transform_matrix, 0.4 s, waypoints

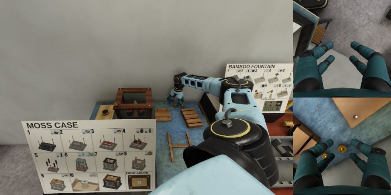R 422 -567 52, 0 -1 -100, 96 29 0, 36, tips 18 -26 131, 19 26 131, -19 26 131, -19 -26 131. L 444 393 252, 1 0 -100, 10 100 0, 36, tips 19 26 131, 19 -26 131, -19 -26 131, -19 26 131. Base. Head -39 44. Camera 117 -52 654, 56 -45 -70, -62 -78 0
right matrix: -0.293 0.956 -0.002 0.422 0.956 0.293 -0.006 -0.567 -0.005 -0.004 -1.000 0.052; gripper: 0.036; thumb: 0.018 -0.026 0.131; index: 0.019 0.026 0.131; middle: -0.019 0.026 0.131; ring: -0.019 -0.026 0.131
left matrix: -0.995 0.097 0.005 0.444 0.097 0.995 -0.001 0.393 -0.005 0.000 -1.000 0.252; gripper: 0.036; thumb: 0.019 0.026 0.131; index: 0.019 -0.026 0.131; middle: -0.019 -0.026 0.131; ring: -0.019 0.026 0.131
base: 0.000 0.000 0.000
head: -0.675 0.769

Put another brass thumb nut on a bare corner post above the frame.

right matrix: -0.293 0.956 -0.003 0.422 0.956 0.293 -0.006 -0.567 -0.005 -0.005 -1.000 0.016; thumb: 0.018 -0.026 0.130; middle: -0.019 0.025 0.131; ring: -0.019 -0.025 0.131
left matrix: -0.995 0.097 0.005 0.444 0.097 0.995 -0.001 0.392 -0.005 -0.001 -1.000 0.252; ring: -0.019 0.025 0.131
